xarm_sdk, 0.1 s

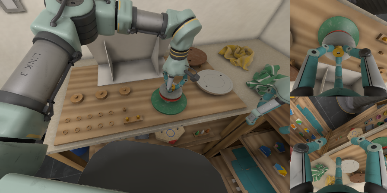R 325 -296 1048, 0 0 -100, 66 75 0, 72, tips 0 -43 146, 38 22 146, -38 22 146. L 495 -50 965, -1 -1 -100, -95 32 0, 25, tips 0 20 146, 18 -11 147, -17 -10 146. Base. Head 8 50. Camera 102 8 1357, 63 9 -77, 14 -99 0
right.set_servo_cartesian([325.0, -296.5, 1048.2, -179.9, 0.1, 139.0])
right.set_gripper_position(428)
right.move_thumb(0.0, -43.4, 146.3)
right.move_index(38.0, 21.9, 146.3)
right.move_middle(-38.1, 21.9, 146.4)
left.set_servo_cartesian([494.6, -49.6, 965.0, 179.8, -0.5, -108.9])
left.set_gripper_position(148)
left.move_thumb(0.0, 20.1, 146.4)
left.move_index(18.1, -10.7, 146.8)
left.move_middle(-17.2, -10.1, 146.0)
base.move(0.0, 0.0, 0.0)
head.move(8.0, 50.1)

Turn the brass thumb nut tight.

right.set_servo_cartesian([325.0, -296.6, 1048.1, -179.9, 0.1, 139.0])
right.set_gripper_position(430)
right.move_thumb(0.0, -43.7, 146.4)
right.move_index(38.3, 22.1, 146.4)
right.move_middle(-38.4, 22.2, 146.4)
left.set_servo_cartesian([494.5, -48.7, 965.7, 180.0, -0.4, -112.2])
left.set_gripper_position(61)
left.move_thumb(0.0, 12.2, 143.4)
left.move_index(8.2, -3.6, 141.8)
left.move_middle(-8.1, -5.1, 142.0)
base.move(-0.1, 0.0, 0.0)
